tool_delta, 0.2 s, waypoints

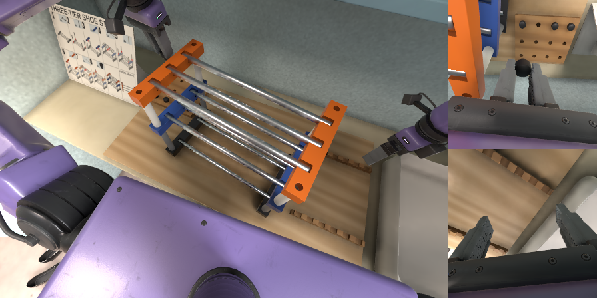R 461 458 207, 0 100 0, 96 0 28, 94. L -168 317 464, 9 98 15, -84 -1 54, 23. Base. Head 20 64. Camera 632, 0 90 44, 100 0 0

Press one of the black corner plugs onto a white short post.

R500500500 L498458441502501508477 B500500500
